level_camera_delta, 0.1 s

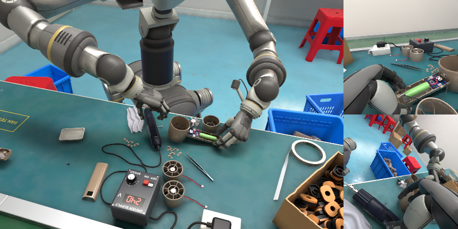R -52 500 576, 0 100 0, 97 0 25, 28, tips 13 11 104, 18 70 105, 4 34 53, -10 64 99, -21 54 86. L 146 549 526, -62 78 7, 17 5 98, 27, tips 12 -18 104, 19 -58 105, 6 -57 106, -8 -36 47, -19 -35 43. Camera 1316, 1 65 76, 100 -2 0

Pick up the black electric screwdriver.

R500509501500500500499t500500500i500499499m500500501r499504502l500503502 L500500500500500500485t501484496i500508498m500509497r500500500l500501501
